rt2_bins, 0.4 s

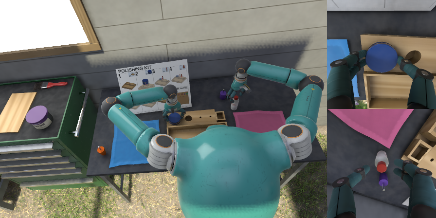R 472 -168 110, -1 -1 -100, -50 86 0, 54, tips 0 -35 145, 12 36 146, -12 36 146. L 399 197 61, 0 -1 -100, 0 -100 1, 64, tips 0 42 145, 12 -39 147, -12 -40 147. Base. Camera -321 149 1141, 59 8 -81, -2 -99 -12

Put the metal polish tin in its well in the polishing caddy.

0 128 128 103 128 128 128 169 128 132 128 128 125 128 128 125 128 128 128 129 128 128 128 112 128 134 128 128 123 128 128 123 128 128 128 128
